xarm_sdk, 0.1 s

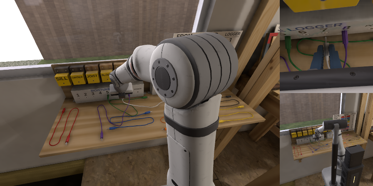R 583 154 54, 50 1 -87, 1 -100 -1, 11. Base. Head -9 38. Camera 9 137 514, 78 -12 -61, -15 -99 0
arm.set_servo_cartesian([583.0, 154.1, 53.5, -179.6, -29.8, 0.6])
arm.set_gripper_position(86)
base.move(0.0, 0.0, 0.0)
head.move(-8.7, 37.8)

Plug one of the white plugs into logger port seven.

arm.set_servo_cartesian([591.1, 154.0, 54.3, -179.6, -29.9, 0.6])
arm.set_gripper_position(0)
base.move(-0.1, 0.0, 0.0)
